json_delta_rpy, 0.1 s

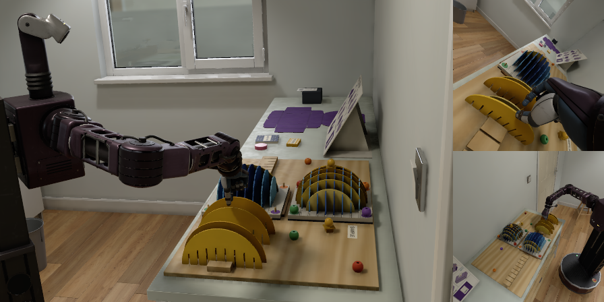R 425 -316 137, 0 0 -100, 72 69 0, 3, tips 19 27 105, 18 51 105, 5 33 54, -8 32 49, -18 32 46. Base. Camera -277 -1426 683, 51 81 -30, 84 -54 -6

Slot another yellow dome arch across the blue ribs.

{"arm": {"position": {"x": -1.0, "y": -0.9, "z": -0.1}}}
